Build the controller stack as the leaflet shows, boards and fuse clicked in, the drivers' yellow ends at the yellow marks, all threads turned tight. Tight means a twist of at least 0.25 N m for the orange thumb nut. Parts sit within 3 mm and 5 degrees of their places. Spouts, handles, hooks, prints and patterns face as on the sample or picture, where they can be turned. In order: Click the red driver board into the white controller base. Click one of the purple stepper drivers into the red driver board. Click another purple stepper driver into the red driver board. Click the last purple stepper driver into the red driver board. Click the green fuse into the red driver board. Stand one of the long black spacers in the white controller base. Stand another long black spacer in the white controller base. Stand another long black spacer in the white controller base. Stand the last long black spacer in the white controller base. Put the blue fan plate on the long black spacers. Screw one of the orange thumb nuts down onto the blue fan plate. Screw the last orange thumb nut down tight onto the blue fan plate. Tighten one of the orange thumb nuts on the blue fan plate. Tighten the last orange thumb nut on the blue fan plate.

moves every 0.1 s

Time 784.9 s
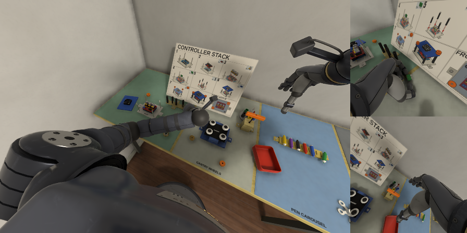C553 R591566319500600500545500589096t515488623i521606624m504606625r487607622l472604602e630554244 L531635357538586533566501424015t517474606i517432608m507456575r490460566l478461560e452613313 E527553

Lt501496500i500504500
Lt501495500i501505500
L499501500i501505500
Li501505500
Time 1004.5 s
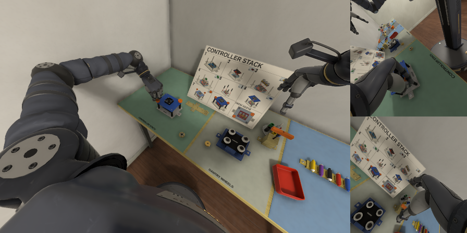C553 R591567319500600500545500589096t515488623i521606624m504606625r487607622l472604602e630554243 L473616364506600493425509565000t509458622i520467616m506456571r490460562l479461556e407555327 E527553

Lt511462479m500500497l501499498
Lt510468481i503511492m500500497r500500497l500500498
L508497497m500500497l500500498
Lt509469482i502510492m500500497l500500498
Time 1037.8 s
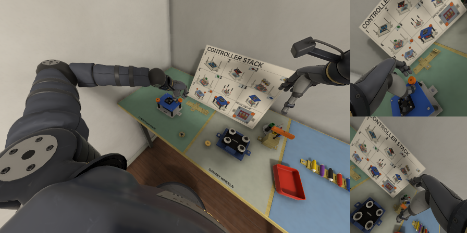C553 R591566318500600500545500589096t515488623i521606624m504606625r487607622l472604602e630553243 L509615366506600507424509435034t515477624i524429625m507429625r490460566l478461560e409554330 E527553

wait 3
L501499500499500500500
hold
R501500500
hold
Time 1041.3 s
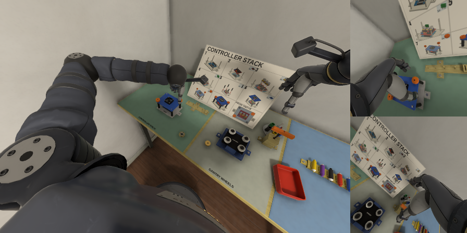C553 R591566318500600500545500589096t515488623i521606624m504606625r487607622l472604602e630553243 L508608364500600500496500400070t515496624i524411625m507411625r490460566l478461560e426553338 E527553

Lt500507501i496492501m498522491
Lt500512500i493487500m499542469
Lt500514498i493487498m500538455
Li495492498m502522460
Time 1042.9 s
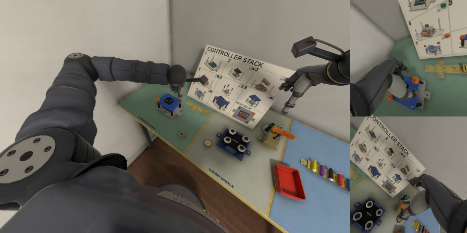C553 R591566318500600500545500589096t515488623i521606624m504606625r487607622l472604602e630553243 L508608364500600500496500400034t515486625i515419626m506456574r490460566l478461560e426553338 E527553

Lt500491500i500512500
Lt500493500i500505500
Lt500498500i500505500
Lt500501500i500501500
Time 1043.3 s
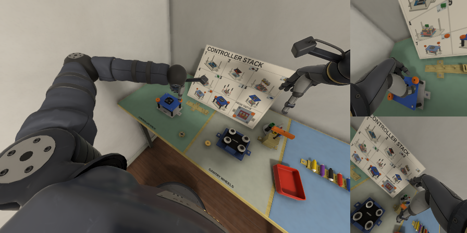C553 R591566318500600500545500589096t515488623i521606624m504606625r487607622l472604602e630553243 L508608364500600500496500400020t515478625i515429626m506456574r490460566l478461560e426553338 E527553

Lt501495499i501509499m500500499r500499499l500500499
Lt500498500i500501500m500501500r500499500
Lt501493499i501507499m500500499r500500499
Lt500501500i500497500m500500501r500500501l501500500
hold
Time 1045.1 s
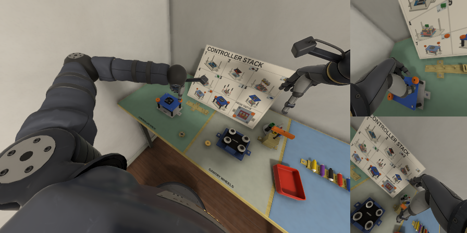C553 R591566318500600500545500589096t515488623i521606624m504606625r487607622l472604602e630553243 L508608364500600500496500400018t515476624i515430625m506456575r490460566l479461559e426553338 E527553

L502505501
L502508502
L502511502
L501511501
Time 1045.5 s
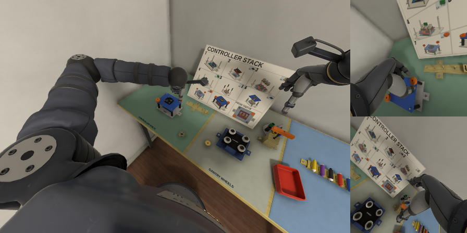C553 R591566318500600500545500589096t515488623i521606624m504606625r487607622l472604602e630553243 L509612365500600500496500400018t515476624i515430625m506456575r490460566l479461559e427555338 E527553

L500510500
L499507500
L500504500
hold
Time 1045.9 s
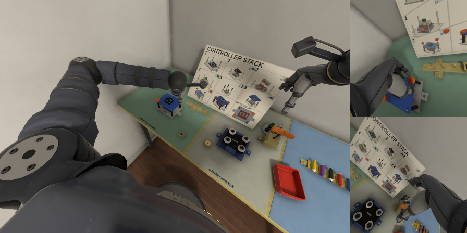C553 R591566318500600500545500589096t515488623i521606624m504606625r487607622l472604602e630553243 L509615365500600500496500400018t515476624i515430625m506456575r490460566l479461559e427556338 E527553

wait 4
Lt500496500i500504500
hold
Lt500496500i500504500
Lt500496500i500504500
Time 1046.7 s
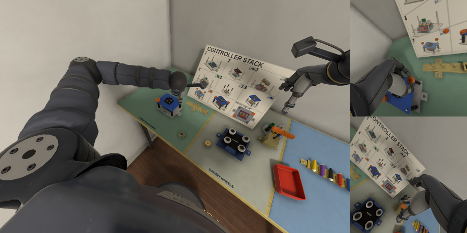C553 R591566318500600500545500589096t515488623i521606624m504606625r487607622l472604602e630553243 L509615365500600500496500400013t515473624i515433625m506457575r490460566l479461559e427556338 E527553

Lt500501500i500504500
Li500504500
Lt500499500i500501500
Lt501492498i501506498m500500499r500500499
Lt501487497i502511497m500500497r500500497l500500497
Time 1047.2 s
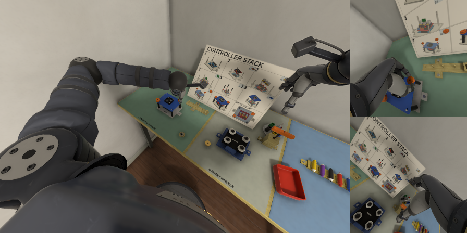C553 R591566318500600500545500589096t515488623i521606624m504606625r487607622l472604602e630553243 L509615365500600500496500400011t515473624i515436625m506457575r490460566l479461559e427556338 E527553

Lt501487497i502511497
Lm500500497r500500497l501500497
Lt501488497i501511496m500500497r500500497l501499497
Lt501487497i501512496m500500497r500500497
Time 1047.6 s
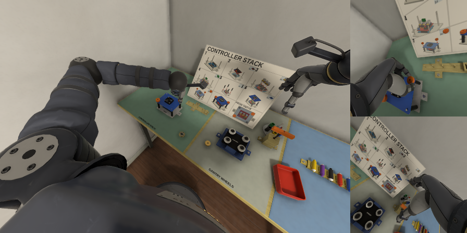C553 R591566318500600500545500589096t515488623i521606624m504606625r487607622l472604602e630553243 L509615365500600500495500400009t515471624i516437625m506456571r490460562l479461556e427556338 E527553

Lm500500497r500500497l500500498
Lm500500497r500500497l500500498
Lt501486496i502512496m500500497l500500498
Li502513496m500500497r500499497l500499498
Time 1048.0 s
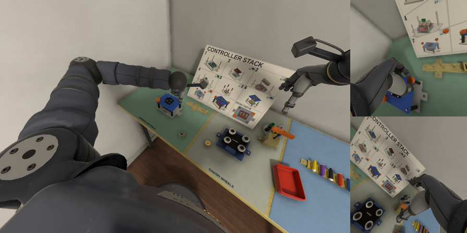C553 R591566318500600500545500589096t515488623i521606624m504606625r487607622l472604602e630553243 L509615365500600500495500400009t515471624i515437625m507456567r491460559l479460553e427556338 E527553

Lm500500497
Lt501485496m500500497l500499499
Li502514496m500499498r499499499l500499499
L499500500
Lt502484495m500499499r499499499l500499499
L499500500500499500500i503515495r500498499
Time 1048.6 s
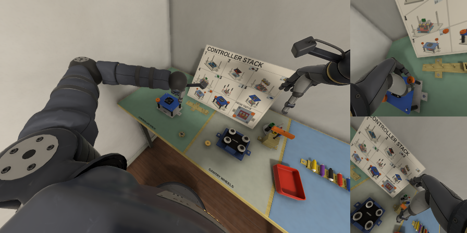C553 R591566318500600500545500589096t515488623i521606624m504606625r487607622l472604602e630553243 L509615365500600500495500400010t515471624i515437625m507455563r490458556l478459551e427556338 E527553

hold
R499500500 L499500500
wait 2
Lt502483495i502517494
L500500500t500497499i500503499m500500502r500500501l500500501
Lt500505500i500495500r500501502l500501502
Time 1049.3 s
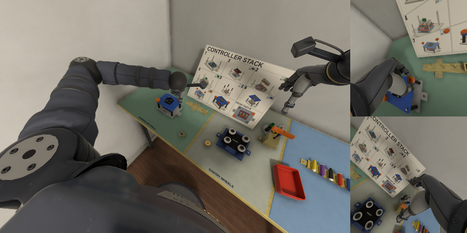C553 R591566318500600500545500589096t515488623i521606624m504606625r487607622l472604602e630553243 L509615365500600500496500400011t516471624i516437625m507455564r490457556l478458551e427556338 E527553

Lm500500503r500501503
Lt501503500i500496500m500500503l501501502
Li499499500r500500502l501500502
Lm500500502
Lt501497500i499503500r500500502
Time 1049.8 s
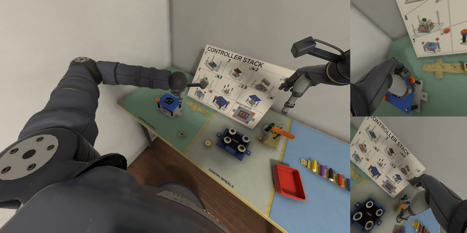C553 R591566318500600500545500589096t515488623i521606624m504606625r487607622l472604602e630553243 L509615365500600500496500400016t516475624i516433625m507455567r490458559l479459554e427556338 E527553

Lt501489498i501511498m500500501l500500501
Lt501481495i502519495m500500501
Lt501479494i503520494
Lt497481495i503520494m500500501
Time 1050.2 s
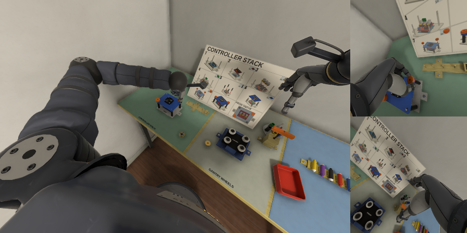C553 R591566318500600500545500589096t515488623i521606624m504606625r487607622l472604602e630553243 L509615365500600500496500400009t517470624i516438625m507455568r490458561l478459555e427556338 E527553

Lt497481494
Lt497480494i504520493
Lt497479494m500500501l500500501
L499500500t498478494i504520492r500500501
Lt499477494i502521492
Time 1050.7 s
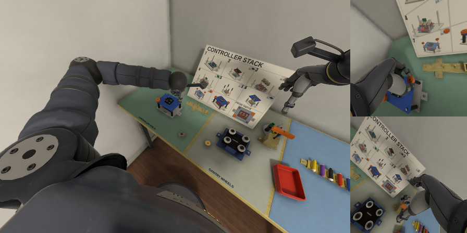C553 R591566318500600500545500589096t515488623i521606624m504606625r487607622l472604602e630553243 L509615365500600500496500400008t513470624i520438626m507455569r490458561l478459555e427556338 E527553

Lt500477495
Li498521493
Lt502477495i495519493
Lt490497499i503500500
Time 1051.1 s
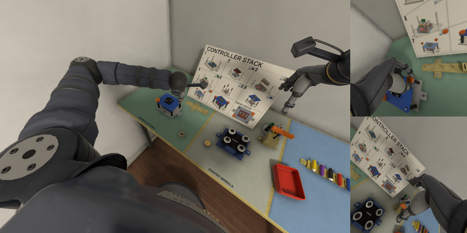C553 R591566318500600500545500589096t515488623i521606624m504606625r487607622l472604602e630553244 L509615365500600500496500400001t510467625i527446624m507455569r490458562l478459556e427556338 E527553

Lt489500499i505494501
Lt491501499i503493501
Lt501504499i498492501
Lt510508499i490492500
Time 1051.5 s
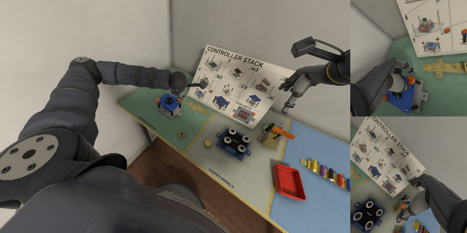C553 R591566318500600500545500589096t515488623i521606624m504606625r487607622l472604602e630553243 L509615365500600500496500400005t500468625i530440625m507455569r490458562l478459556e427556338 E527553

Lt515508500i486493500
L501500499t513504499i488497499
R500500500 Lt508494499i494506499
Lt503484496i499516496
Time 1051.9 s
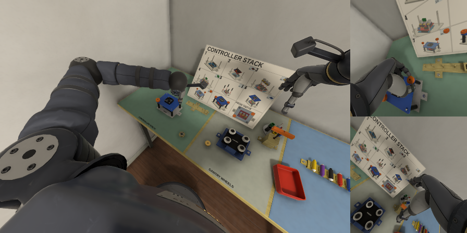C553 R591566318500600500545500589096t515488623i521606624m504606625r487607622l472604602e630553243 L509615365500600500496500400013t516473624i516434625m507455569r490458562l478459556e427557338 E527553

Lt502479495i502521495
Lt497481495i503520494
Li504520493
Lt497481494
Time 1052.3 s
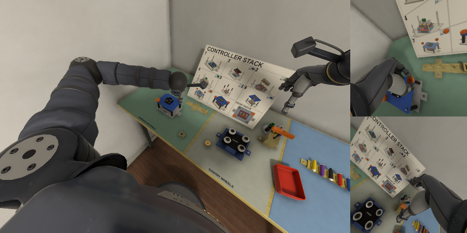C553 R591566318500600500545500589096t515488623i521606624m504606625r487607622l472604602e630553243 L509615365500600500496500400009t515470624i516437626m507455569r490458562l478459556e427557338 E527553

Lt498480494
L499500500t499479494i503520492
Lt499478494
Lt500478494i502520492
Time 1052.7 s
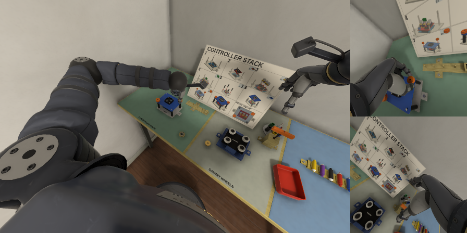C553 R591566318500600500545500589096t515488623i521606624m504606625r487607622l472604602e630553243 L509615365500600500497500400008t513470624i521438626m507455569r490458562l478459556e427557338 E527553

Lt500477494i499521492
L501500500
Lt491497499i503502500
Lt491500499i505498500
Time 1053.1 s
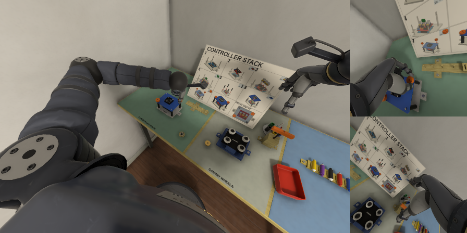C553 R591566318500600500545500589096t515488623i521606624m504606625r487607622l472604602e630553243 L509615365500600500496500400005t509468625i525441625m507455569r490458562l478459556e427557338 E527553

L497501502t492501499i505497500
Lt498503500i500495500
Lt507506500i494494500
Lt512506500i488494500
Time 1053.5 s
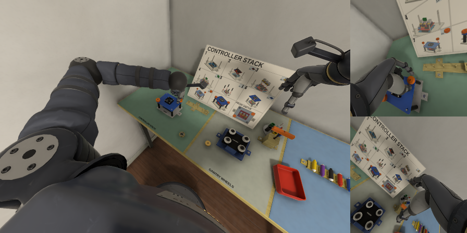C553 R591566318500600500545500589096t515488623i521606624m504606625r487607622l472604602e630553243 L509615365500600500496500400011t504471625i527436625m507455569r490458562l478459556e427557338 E527553

L501499499t513504500i488496500
Lt508497499i492503499
Lt504487497i498513497
Lt502480495i502521495
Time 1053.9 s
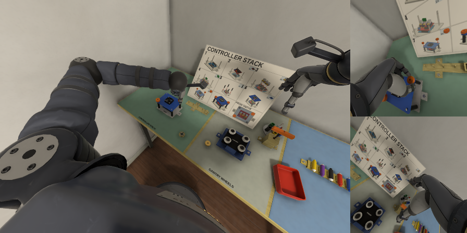C553 R591566318500600500545500589096t515488623i521606624m504606625r487607622l472604602e630553243 L509615365500600500496500400011t516472624i515436625m507455569r490458562l478459556e427557338 E527553

Lt497480495i503521494
hold
Li504520493
Lt499481494
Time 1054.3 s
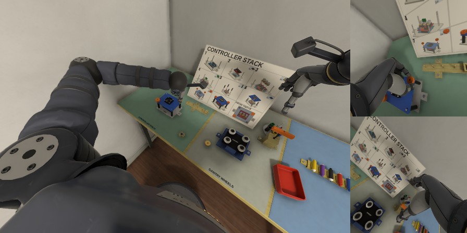C553 R591566318500600500545500589096t515488623i521606624m504606625r487607622l472604602e630553243 L509615365500600500496500400009t513470624i516438625m507455569r490458562l478459556e427557338 E527553

Lt500480494
L499500500
Lt500479493i503520492
hold
hold
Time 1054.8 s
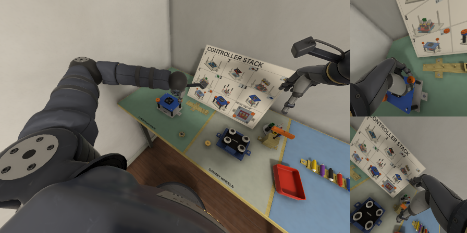C553 R591566318500600500545500589096t515488623i521606624m504606625r487607622l472604602e630553243 L509615365500600500497500400008t513470624i522439625m507455569r490458562l478459556e427557338 E527553

L500500500t496499500i501500500
Lt495502500i502498500
Lt494503500i502496500
Lt498503500i501497500
Lt502503500i497497500
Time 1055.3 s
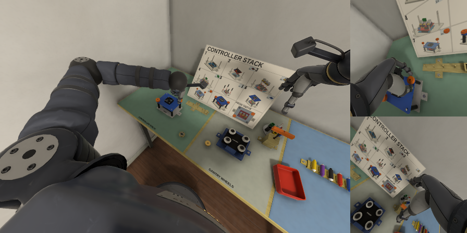C553 R591566318500600500545500589096t515488623i521606624m504606625r487607622l472604602e630553243 L509615365500600500496500400013t508473624i523435626m507455569r490458562l478459556e427557338 E527553

L500500500t507503500i494497500
Lt508502500i492498500
Lt506499499i494501499
Lt503491498i498510498
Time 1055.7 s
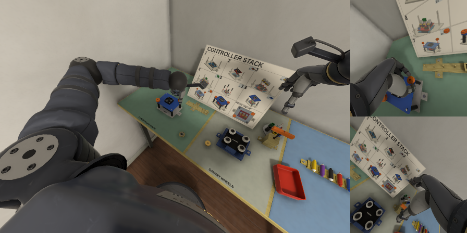C553 R591566318500600500545500589096t515488623i521606624m504606625r487607622l472604602e630553243 L509615365500600500496500400015t516474624i515433625m507455569r490458562l478459556e427557338 E527553

Lt502482496i502518496
Lt501479494i503521494
Lt497481495
hold
Li504519493
R499499500 Lt499481494
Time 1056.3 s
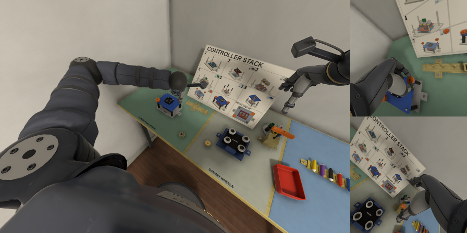C553 R591566318500600500545500589096t515488623i521606624m504606625r487607622l472604602e630553243 L509615365500600500496500400009t514471624i516438625m507455569r490458562l478459556e427557338 E527553

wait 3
Lt500481494
Li502519493
Lt503485496i501514495
Lt501496499i501504499
Lt499504500i500495500
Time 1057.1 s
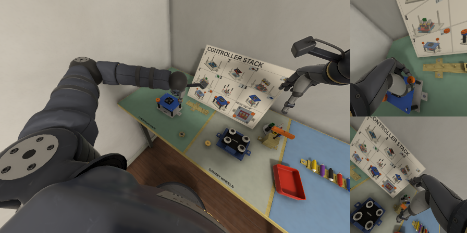C553 R591566318500600500545500589096t515488623i521606624m504606625r487607622l472604602e630553243 L509615365500600500497500400009t514471624i518437625m507455569r490458562l478459556e427557338 E527553

Lt499504500
hold
Lt501502500i499498500
Lt502501500i498499500
R501500499 Lt499500500i500501500
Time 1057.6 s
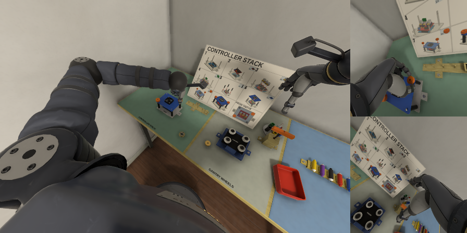C553 R591566318500600500545500589096t515488623i521606624m504606625r487607622l472604602e630553243 L509615365500600500496500400016t514475624i518433625m507455569r490458562l478459556e427557338 E527553

Lt500500501i499500500m500501502r500501501
R500500500 Lt501500500i498499500m499501505r500502504l501502503
hold
L499500499501500500500t501500500
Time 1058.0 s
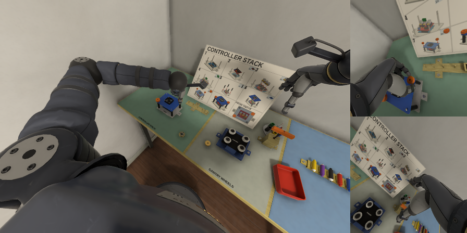C553 R591566318500600500545500589096t515488623i521606624m504606625r487607622l472604602e630553243 L509615365500600500496500400015t515475624i516432625m506456573r490459564l479460557e427557338 E527553

L498500499504501499500m500500501l500500502
L497499498506501499500
L498499498505501500500
L499500499504500500500
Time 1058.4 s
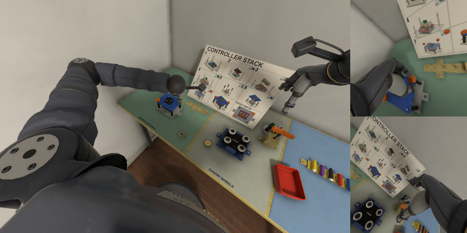C553 R591566318500600500545500589096t515488623i521606624m504606625r487607622l472604602e630553243 L508615365501600507495507400016t515475625i515432625m506457574r490460566l479461560e426557338 E527553

hold
hold
hold
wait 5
Lt500494500i500504500
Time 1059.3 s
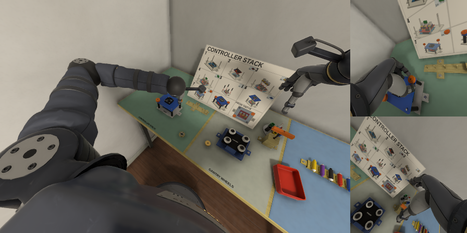C553 R591566318500600500545500589096t515488623i521606624m504606625r487607622l472604602e630553243 L508615365501600508495508400016t515475625i515432625m506457574r490460566l479461560e426557337 E527553

hold
Lt500494500i500505500
Lt500500499i500505500
L499500500t500499500i500501500
Lt501487497i501511497m500500499r500500499l500500499
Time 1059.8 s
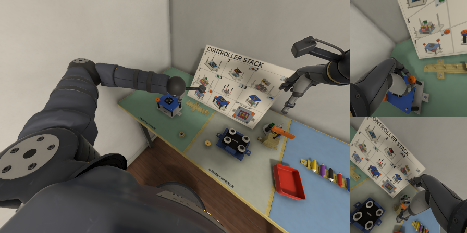C553 R591566318500600500545500589096t515488623i521606624m504606625r487607622l472604602e630553243 L508615365501600508495508400010t515471624i515436626m506456574r490460566l479461560e426557337 E527553

Lt503474491i504523491m500500497r500500497l501500497
Lt504463483i506533483
Lt504463482i506534482m500500497r500500497
Lt505462480i507537479m500500497r500500497l501500497
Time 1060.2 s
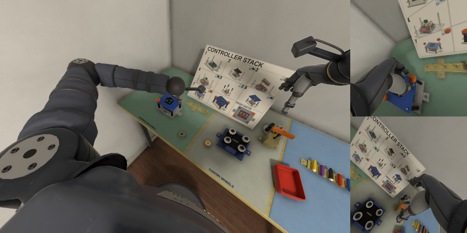C553 R591566318500600500545500589096t515488623i521606624m504606625r487607622l472604602e630553243 L507615365501600508496508400005t515467624i516438625m506456570r490460562l479461556e426557337 E527553

Li507536480m500500497
Lm500500497r500500497
L502499500501502500500m500500497r500500497l500500498
L502499501501505500500
L502499501500508500500m500500497r500499498l500499498
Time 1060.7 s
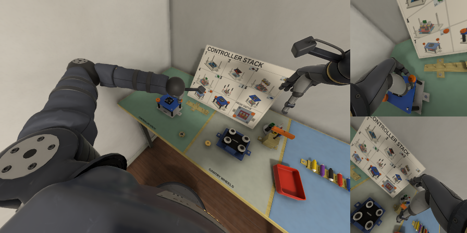C553 R591566318500600500545500589096t515488623i521606624m504606625r487607622l472604602e630553243 L508615365501600509493509401005t515467624i515438625m506456567r491460559l479461553e425557337 E527553

L502499501500510500500
L502499500500509499500m500500497r499499498
Lm500499498r499499499l500499499
L503499500
